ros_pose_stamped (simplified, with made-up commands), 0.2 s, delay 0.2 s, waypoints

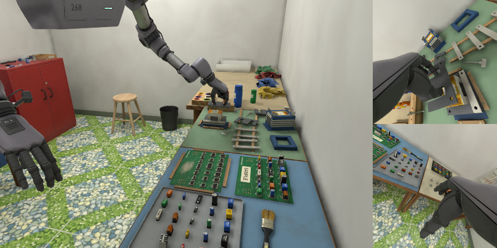R 219 -350 1000, 0 0 -100, 100 0 0, 96, tips 15 -12 123, 26 105 124, 5 106 125, -16 106 122, -40 102 103. L 280 556 901, -11 14 -98, -87 -50 3, 18, tips 15 -24 124, 23 -71 126, 5 -45 63, -12 -43 56, -28 -40 51. Base. Camera 755 -583 1316, -47 79 -40, 86 50 -2
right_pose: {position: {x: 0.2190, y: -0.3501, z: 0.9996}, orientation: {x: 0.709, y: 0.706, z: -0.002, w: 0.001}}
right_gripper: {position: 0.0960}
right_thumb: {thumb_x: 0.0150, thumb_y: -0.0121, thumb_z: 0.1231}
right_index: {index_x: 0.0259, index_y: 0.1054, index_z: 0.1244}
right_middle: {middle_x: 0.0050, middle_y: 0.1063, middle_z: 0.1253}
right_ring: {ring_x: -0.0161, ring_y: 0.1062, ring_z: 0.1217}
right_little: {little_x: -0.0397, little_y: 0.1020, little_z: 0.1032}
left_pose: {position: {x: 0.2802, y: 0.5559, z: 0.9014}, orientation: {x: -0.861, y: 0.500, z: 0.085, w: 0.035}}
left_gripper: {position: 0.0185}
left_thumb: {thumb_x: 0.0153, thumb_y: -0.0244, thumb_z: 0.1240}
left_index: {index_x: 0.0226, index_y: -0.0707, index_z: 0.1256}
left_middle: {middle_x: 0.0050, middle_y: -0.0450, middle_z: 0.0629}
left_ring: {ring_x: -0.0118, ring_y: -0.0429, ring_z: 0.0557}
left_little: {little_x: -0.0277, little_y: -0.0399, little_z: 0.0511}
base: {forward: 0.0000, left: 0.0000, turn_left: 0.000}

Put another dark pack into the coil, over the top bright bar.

right_pose: {position: {x: 0.2189, y: -0.3507, z: 0.9997}, orientation: {x: 0.709, y: 0.705, z: -0.003, w: 0.001}}
right_thumb: {thumb_x: 0.0150, thumb_y: -0.0120, thumb_z: 0.1231}
left_pose: {position: {x: 0.2825, y: 0.5146, z: 0.9020}, orientation: {x: -0.851, y: 0.519, z: 0.065, w: 0.048}}
left_gripper: {position: 0.0046}
left_thumb: {thumb_x: 0.0189, thumb_y: -0.0470, thumb_z: 0.1172}
left_index: {index_x: 0.0206, index_y: -0.0476, index_z: 0.1184}
left_ring: {ring_x: -0.0116, ring_y: -0.0426, ring_z: 0.0558}
left_little: {little_x: -0.0273, little_y: -0.0394, little_z: 0.0516}
